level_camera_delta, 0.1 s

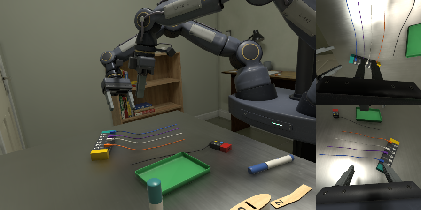R -158 228 848, 23 74 -63, -82 -20 -53, 76. L -73 157 729, -23 97 -1, 25 5 -97, 15. Camera 329, -2 27 96, 100 9 0

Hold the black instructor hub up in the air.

R476522491491527487500 L477509517500501504500
